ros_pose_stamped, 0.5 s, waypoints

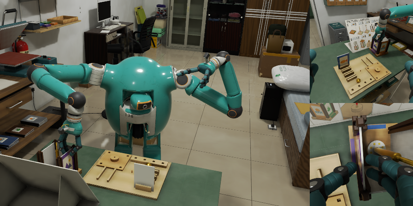R 506 -285 146, 13 -18 -97, -42 -90 11, 12, tips 0 -15 145, 12 14 147, -12 14 147. L 280 247 413, 59 -75 -29, -78 -62 2, 126, tips 0 75 145, 12 -74 147, -12 -74 147. Base. Camera 1618 30 873, -91 4 -40, 2 100 4
right_pose: {position: {x: 0.5060, y: -0.2853, z: 0.1457}, orientation: {x: 0.971, y: -0.210, z: 0.084, w: 0.075}}
right_gripper: {position: 0.0123}
right_thumb: {thumb_x: 0.0000, thumb_y: -0.0151, thumb_z: 0.1454}
right_index: {index_x: 0.0115, index_y: 0.0143, index_z: 0.1470}
right_middle: {middle_x: -0.0115, middle_y: 0.0143, middle_z: 0.1466}
left_pose: {position: {x: 0.2798, y: 0.2471, z: 0.4129}, orientation: {x: 0.726, y: -0.343, z: 0.532, w: 0.269}}
left_gripper: {position: 0.1261}
left_thumb: {thumb_x: 0.0000, thumb_y: 0.0751, thumb_z: 0.1454}
left_index: {index_x: 0.0115, index_y: -0.0741, index_z: 0.1465}
left_middle: {middle_x: -0.0115, middle_y: -0.0741, middle_z: 0.1465}
base: {forward: 0.0000, left: 0.0000, turn_left: 0.000}

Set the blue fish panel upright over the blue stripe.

right_pose: {position: {x: 0.5066, y: -0.2788, z: 0.2020}, orientation: {x: 0.975, y: -0.192, z: 0.086, w: 0.073}}
right_gripper: {position: 0.0133}
right_thumb: {thumb_x: 0.0000, thumb_y: -0.0161, thumb_z: 0.1454}
right_index: {index_x: 0.0115, index_y: 0.0137, index_z: 0.1470}
right_middle: {middle_x: -0.0115, middle_y: 0.0137, middle_z: 0.1466}
base: {forward: 0.0001, left: 0.0001, turn_left: 0.000}
